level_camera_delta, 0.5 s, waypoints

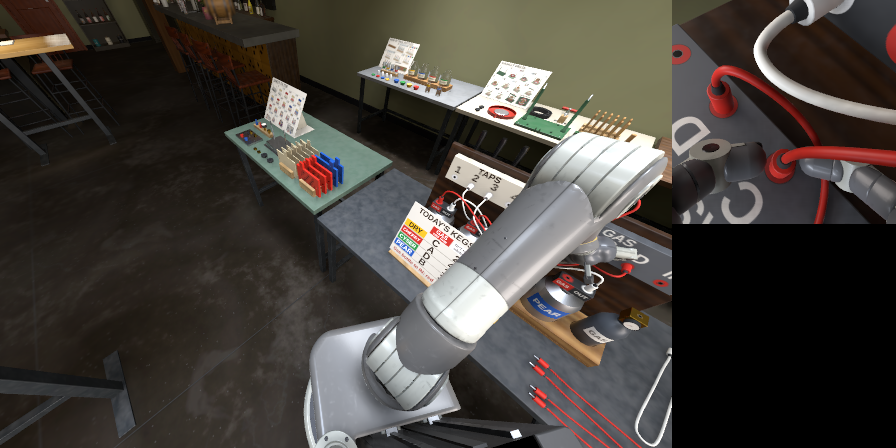R 834 620 378, 83 55 13, -53 69 48, 23, tips 0 -25 157, 30 117 163, 0 21 159, -30 119 162. Base. Camera 1669, 0 77 64, 100 0 0

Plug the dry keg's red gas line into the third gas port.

R478491474500500500510t500498500i500515487m500508502r500506494 B500500500
